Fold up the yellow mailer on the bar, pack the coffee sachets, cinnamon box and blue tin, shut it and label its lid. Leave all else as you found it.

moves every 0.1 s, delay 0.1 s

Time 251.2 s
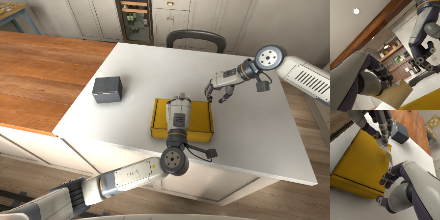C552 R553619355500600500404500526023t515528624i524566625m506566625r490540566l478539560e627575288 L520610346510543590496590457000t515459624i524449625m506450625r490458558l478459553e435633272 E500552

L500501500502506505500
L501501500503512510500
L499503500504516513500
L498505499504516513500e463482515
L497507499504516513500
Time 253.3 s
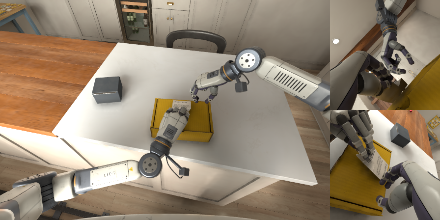C552 R538622357500600500404500526023t515528624i524566625m506566625r490540566l478539560e619577296 L520622341528537589460589476000t515459624i524449625m506450625r490458558l478459553e415626274 E500552

R474514503
R481515502
R485513501
R489511501
R492508501
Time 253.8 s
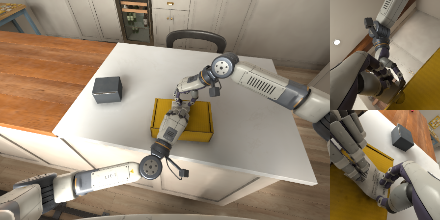C552 R524629359500600500404500526023t515528624i524566625m506566625r490540566l478539560e610582303 L520623340527536589460589477000t515459624i524449625m506450625r490458558l478459553e415627273 E500552

R496507500500499500500i500501501
Rt501505500m500501501
Rt501507500i500501501
Rt502508499
Rt502509499
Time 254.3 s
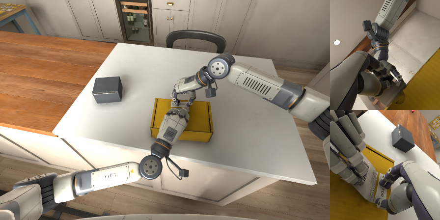C552 R522630360500600500403500526027t514523625i524565625m506565625r490540566l478539560e608582304 L520623341527536589460589477000t515459624i524449625m506450625r490458558l478459553e415627274 E500552

Rt502510498i500502500
Rt502511498
L499500502
Rt502512498i501502500m500501501
Rt503513497
